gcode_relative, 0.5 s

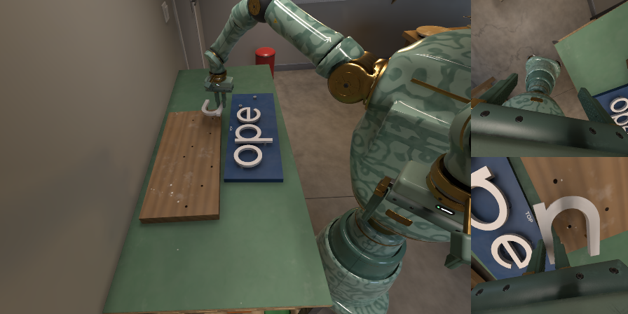R 49 -743 122, 2 1 -100, 51 -86 1, 15. L 348 -17 333, 0 0 -100, 0 -100 0, 110. Base. Camera 635 -99 698, -49 -49 -73, -66 75 -6

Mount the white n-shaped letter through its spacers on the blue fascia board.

T1 G91 G1 X-59.3 Y7.9 Z-1.0 A0.7 B0.5 C-43.6 S0.1
